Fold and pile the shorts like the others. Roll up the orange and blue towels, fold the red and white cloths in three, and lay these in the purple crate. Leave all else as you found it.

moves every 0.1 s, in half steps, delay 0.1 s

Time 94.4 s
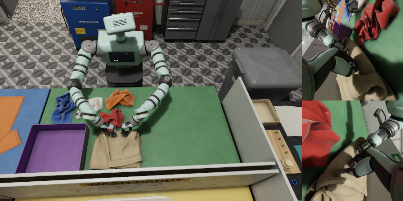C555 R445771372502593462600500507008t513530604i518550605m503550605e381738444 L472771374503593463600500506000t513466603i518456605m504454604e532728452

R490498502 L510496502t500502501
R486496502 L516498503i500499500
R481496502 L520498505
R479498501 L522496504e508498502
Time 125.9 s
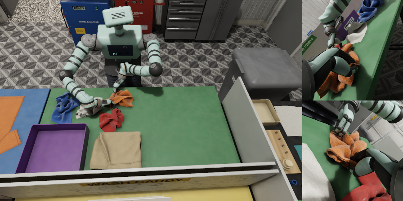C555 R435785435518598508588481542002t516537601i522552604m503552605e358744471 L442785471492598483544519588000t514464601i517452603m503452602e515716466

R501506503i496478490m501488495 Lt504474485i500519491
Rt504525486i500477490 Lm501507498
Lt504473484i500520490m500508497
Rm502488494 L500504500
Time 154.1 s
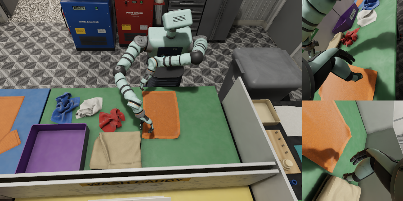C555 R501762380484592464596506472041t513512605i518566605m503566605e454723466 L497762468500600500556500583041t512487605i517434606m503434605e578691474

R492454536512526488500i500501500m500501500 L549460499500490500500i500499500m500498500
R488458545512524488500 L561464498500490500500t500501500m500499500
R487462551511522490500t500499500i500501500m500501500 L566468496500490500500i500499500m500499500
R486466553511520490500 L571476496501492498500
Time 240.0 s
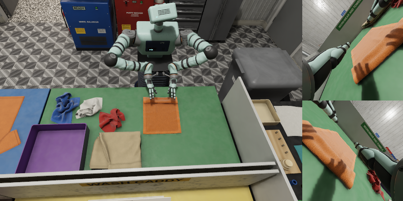C555 R508774459502594465511465407025t548587563i522621581m504629586e439709480 L549774461502594465498535594025t547413563i523379581m503371586e606695493

R492492498535500501500t501500500i500500499 L496492498535500501500t498499500
R500492500535500501500t499500500 L498492499535500501500t497499500
R501494498537500502500 L501492498536500504500t496498500e507476514
R500492496536500504500i500500501e497478505 L500492496536500504500t499500500
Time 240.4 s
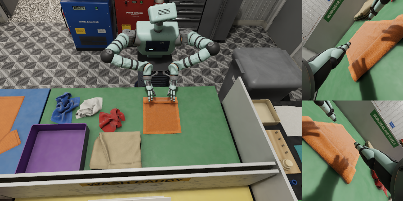C555 R507774459501599490512490401025t547587563i522620581m504629586e435704483 L549774462501599490498510599025t546412563i523379581m503371586e609689496

R501492494534500503500e505482503 L501492494534500503500t501500500
R502492492535500501500 L502492492534500503500t504502500
R501492489535500501500 L500492491537500502500
R501492489535500501500 L501492489535502501500t502501500
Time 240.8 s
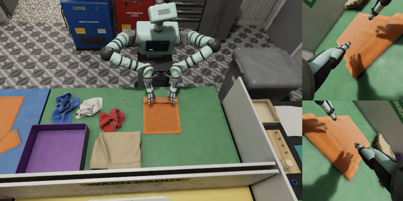C555 R507773458499598517511517402025t546587563i522621581m504629586e435700484 L549773461499599517498483599025t547413562i523379581m503371586e609686498

R500496487534500503500 L501494487534502503500t496498500
R500498491528500502500 L500498491530500503500t498499500
R500504500518500500500 L500504500517500501500
R500508504511500501500 L499508506509500500500
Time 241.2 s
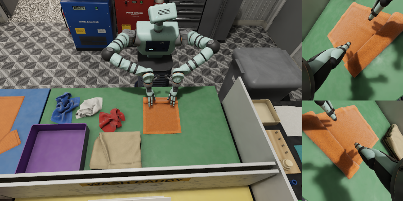C555 R507772456497591541511541410025t546587563i522620582m504629586e437700483 L549772459497591541499458591025t546413562i523379581m503371586e607688497

R499508506506500501500 L499510506506500501500
R499510506506500501500 L499510506506500501500
R500510504506500501500 L502510505508500502500
R500508509506500501500 L500508509506500501500
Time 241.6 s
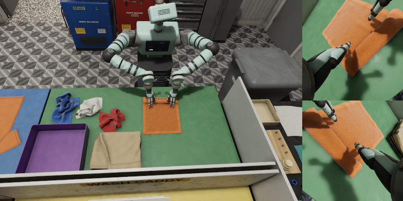C555 R507775457497588547511547413025t546587563i522620582m504629586e438702482 L549775460497588547499453588025t547413562i523379581m503371586e607690495

R498502519 L498502519
R497498525 L499498526
R499496526 L499496526
R499496526 L500496524
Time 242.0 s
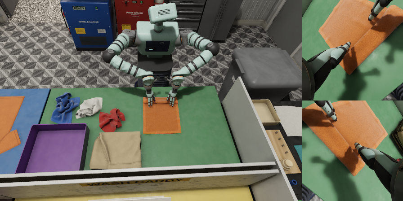C555 R507776460497587550511550414025t546587563i522620582m504629586e438703482 L549776463496587550500450587025t547413562i523379581m503371586e607690495

R500496524 L500498524
R500498524 L498498523
R498498523 L497496525
R497496525 L499496526
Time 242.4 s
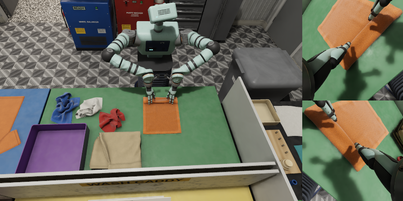C555 R506776465497587550511550414025t546587563i522620582m504629586e436702483 L548776468496587550500450587025t547413562i523379581m503371586e608689496

R499496526 L499498526
R499498526 L497498525
R498498523 L498496523
R498498523 L500496524
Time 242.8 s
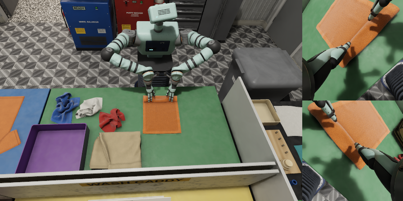C555 R506776470497587550511550414025t546587563i522620582m504629585e435701483 L548776473496587549500450587025t547413562i523379581m503371586e609688497

R499496526 L499498526
R499496526 L499498526
R499498526 L499498526
R500498524 L498498523
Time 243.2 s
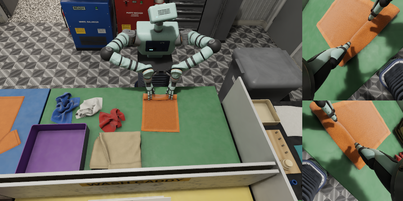C555 R506776475497587550511550414025t546587563i522620582m504629585e435700484 L548776478496587549500450587025t547413562i523379581m503371586e609686498

R500498524 L498496523e493492501
R498498519 L500496520
R498496510
R500496504
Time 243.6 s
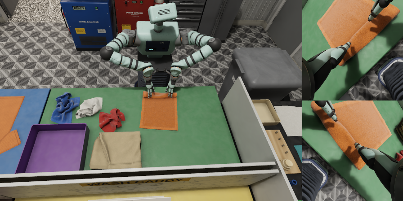C555 R505776480497587550511550414025t546587563i522620582m504629585e434699484 L547776483496587550500450587025t547413562i523379581m503371586e609684499

L499498502
hold
R500496500 L499496502
R501484494 L501482494
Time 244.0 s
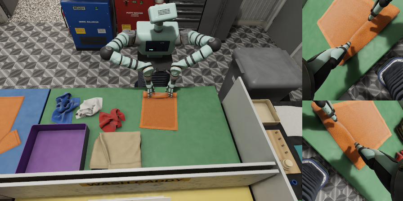C555 R505776480497587550511550414025t546587563i522620582m504629585e434699484 L547776483496587550500450587025t547413562i523379581m503371586e609684499

R501470485498500499500 L501470483
R501466474494498499500 L501466474494500499500
R503468466487498499500 L500468467487502500500
R503472461481498498500 L501472461480504500500
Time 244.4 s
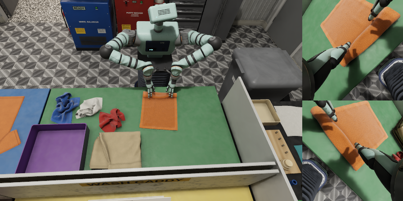C555 R506771476497588548512548413025t546587563i522620582m504629585e434697485 L547771479496588548500452588025t547413562i523379581m503371586e609682500

R505476456478496496500 L501476456478504501500
R506482459479496497500 L500484458480502500500
R505490465483498499500 L501490465483502499500
R503494479 L500494480489502499500
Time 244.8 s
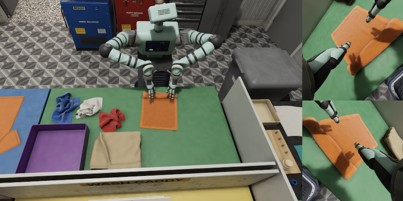C555 R507767466498594535515535407025t546587563i522620582m504629585e433695485 L548767469497594535502465594025t547413562i523379581m503371586e610681501

hold
R499496502498500499500
hold
hold
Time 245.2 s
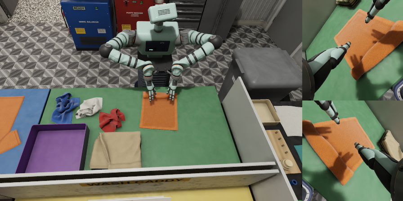C555 R507766463498595531515531406025t546587563i522620582m504629585e434695485 L548766466498595531502469595025t547413562i523379581m503371586e610681501

hold
R501498503 Lt509506504i499504505m500502502
Lt519527517i497512512m500511509
Lt511553532i496524519m500525516
Lt483572538i496525517m500530516
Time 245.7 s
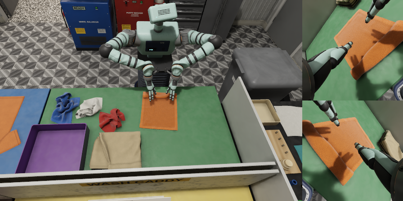C555 R507767463498595531515531406025t546587563i522620582m504629585e434695485 L548766466498595531502469595028t556420567i522384586m503375590e610681501

Lt451573525i498516510m500527510
Lt458549510i499510505m500516504
Lt471526499
Lt488510497
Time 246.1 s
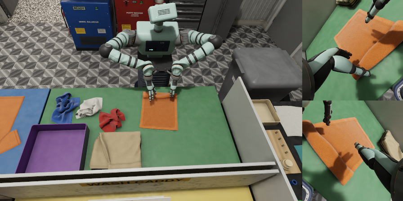C555 R507767463498595531515531406025t546587563i522620582m504629585e434695485 L548766466498595531502469595080t525500606i518408603m503408605e610681501

Lt494504499
Rt509494503i499496504m500498502
Rt519473517i498487512m500490509
Rt512447532i496477518m500475516
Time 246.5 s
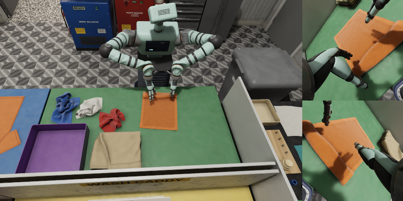C555 R507767463498595531515531406025t548586563i522619583m504629586e434695485 L548766466498595531502469595081t514510603i518410604m503410606e610681501

Rt483428538i497478516m500471516
Rt451427525i498485509m500473510
Rt454452510i499489505m500483504
Rt471474499
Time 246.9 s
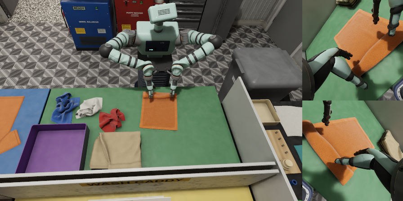C555 R507767463498595531515531406068t543516604i519596601m504598604e434695485 L548766466498595531502469595081t513510603i518410604m503410606e610681501

hold
Rt495495499
hold
hold
